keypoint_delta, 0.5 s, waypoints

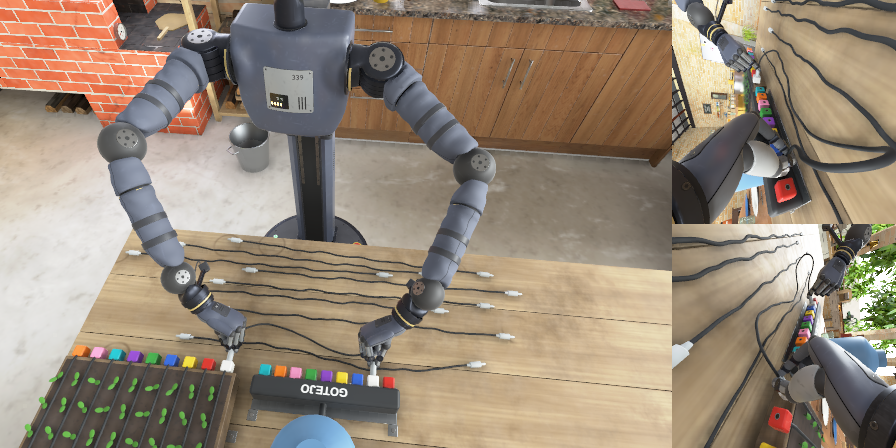R -248 945 348, -4 86 -51, 100 0 -7, 0, tips 19 38 124, 17 55 126, 6 45 63, -10 43 56, -22 42 51. L 93 948 316, -5 80 -59, 100 0 -8, 0, tips 18 -38 125, 16 -52 126, 6 -45 63, -10 -42 56, -22 -42 51. Base. Camera 990, 0 79 61, 100 -1 0

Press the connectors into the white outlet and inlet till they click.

R501501502499498499499498499t497513495i502485494m500500500r500500500l501500500 L499500503501500498501500498t498489496i502509497m500500500r500500500l501500500 B500500500
